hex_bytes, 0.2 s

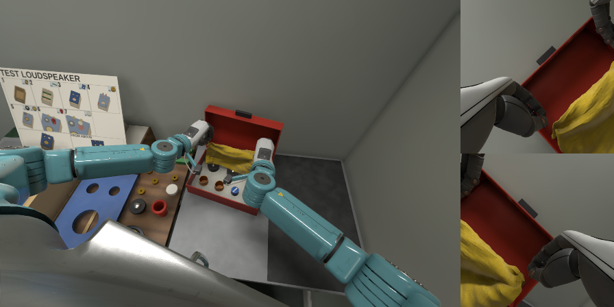R 108 547 417, 16 84 51, 24 -54 81, 0, tips 15 48 122, 22 54 125, 4 57 125. L -76 546 488, 24 85 47, -38 53 -76, 0, tips 17 -43 123, 21 -56 124, 4 -49 125. Base. Head 24 53. Camera 719, 0 80 61, 100 0 0

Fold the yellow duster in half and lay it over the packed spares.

80F6C58497E780D7F8FFF80080080080080080080080080081C93585D824803801FFF800800800800800800800800800800800800800800
